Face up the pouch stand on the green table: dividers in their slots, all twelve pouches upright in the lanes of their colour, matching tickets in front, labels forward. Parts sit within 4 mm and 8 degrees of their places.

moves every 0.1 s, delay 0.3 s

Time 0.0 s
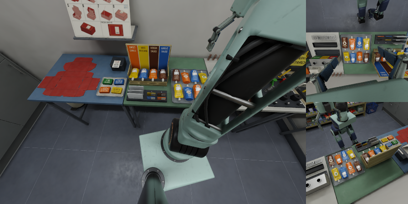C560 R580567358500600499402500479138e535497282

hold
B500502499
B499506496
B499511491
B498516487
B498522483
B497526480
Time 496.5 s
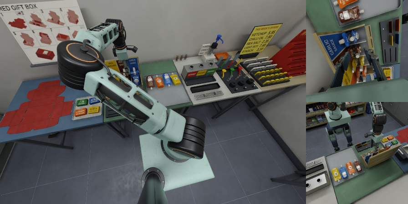C560 R457632399499600508521508402055e457545303

R500500502
hold
R500500500
hold
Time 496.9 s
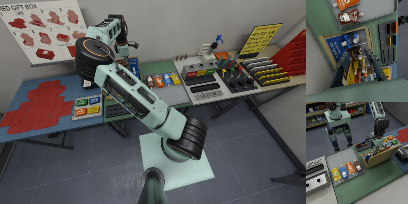C560 R458631402500600502521502402055e460548313

R502500500500498500500
R509499498499493500500e502498501
R520497497498486501506e506493502
R535496496497475502500e513485507
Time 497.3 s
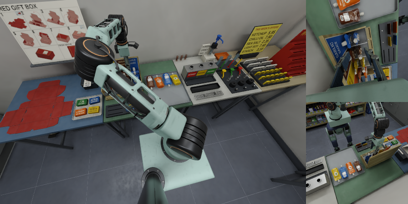C560 R458631402500600502521502402055e460548313

R548499496496466502510e520482513
R549509504495463502500e524493524
R546521513495463502504e525506534
R544531521495464502500e527517541
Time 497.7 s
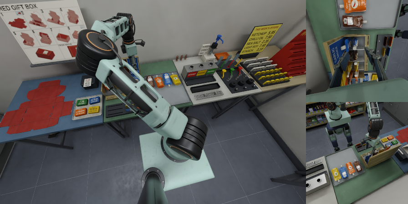C560 R470630400498600498549500413063e464545315

R542535524495465502504e532521543
R534530521496472501500e543506537
R524522515498481501500e551490528
R519515513500484501500e554488523
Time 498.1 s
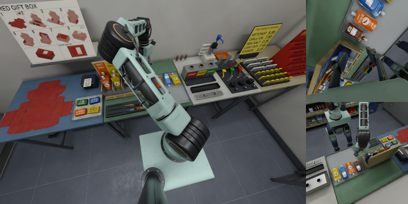C560 R490640406498599488587496452071e475546328

R518515513500484501504e553496521
R517516514499484502500e551505521
R518517513498484502500e551514521
R519518512498484501500e550521519
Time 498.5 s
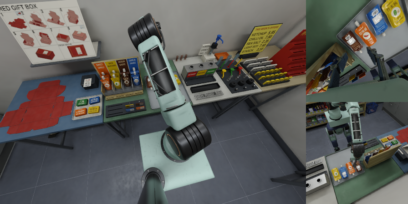C560 R501650413501599484598496481075e496546343

R519519512498484501500e550528516
R517516511499486501500e546531514
R516514510499487501500e540535512
R512509508499491501500e529530507
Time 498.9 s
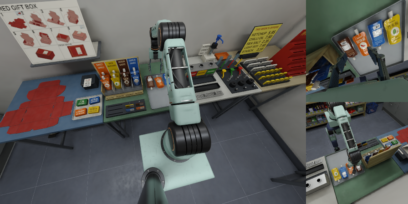C560 R509658419503598481600498506078e518552352

R507506505500495501500e518518503
Re508507501
R499501500
hold
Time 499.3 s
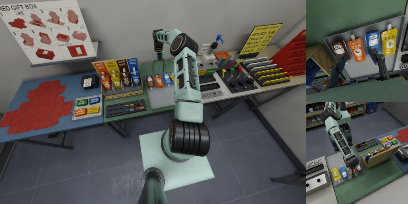C560 R515663423505598479597500523078e535567357

hold
hold
hold
R500506495499499499497
R501513490497499499490
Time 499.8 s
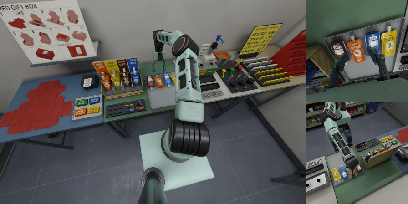C560 R515664423505598480597500524078e537568357

R501521486496499500500
R501527485495499500500
R500527490
R499526496
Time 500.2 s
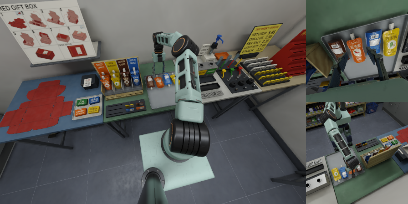C560 R515668420506597477597500525068e537569358

R499519500499500499500e497518501
R500515502e499520501
R500509503500500500500
R500505502501500500490
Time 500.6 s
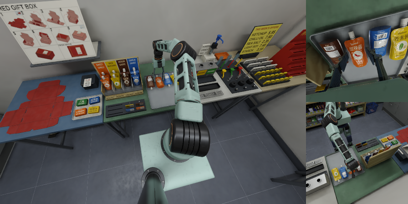C560 R515679416506596473597501526068e537576359

hold
hold
hold
R500500500500500500490
